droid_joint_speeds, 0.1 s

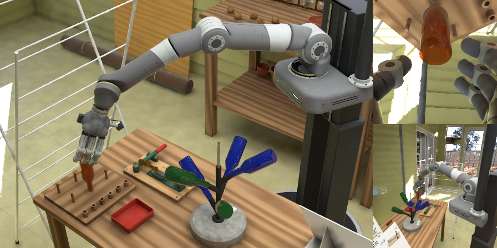R joints 5 70 -7 49 -1 42 -103, 909 -127 205, 42 -7 -91, 19 98 2, 62, tips 0 -44 176, 30 41 178, 0 41 178, -30 41 178. Torso joints 870. Base. Camera 1116 1429 1388, -30 -76 -58, -92 38 -3

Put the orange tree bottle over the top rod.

[0.01, 0.18, 0.02, -0.10, 0.01, -0.08, 0.04, 0.66, 0.000, 0.060, 0.000, 0.000, -0.061, 0.000, 0.000, -0.061, 0.000, 0.000, -0.061, 0.000, 0.001, 0.000, 0.000, 0.00]
